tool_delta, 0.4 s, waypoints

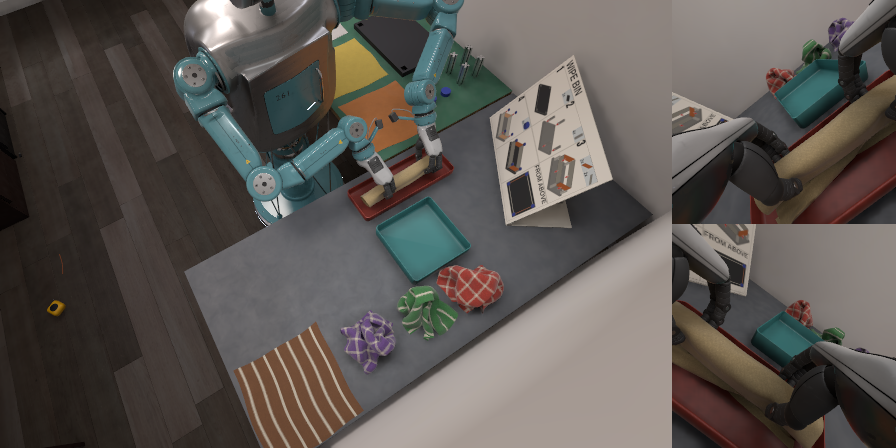R 103 968 597, 15 99 4, 52 -4 -86, 29, tips 15 25 124, 22 69 126, 4 69 126. L 231 967 675, -7 99 -8, -53 4 85, 28, tips 15 -26 124, 22 -69 125, 4 -70 125. Base. Camera 1781, -4 90 44, 100 5 0

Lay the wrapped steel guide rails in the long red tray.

R497501513503500500485t503531489i499478493m500489496 L499499512497500500485t503472490i499520494m500508497 B500500500
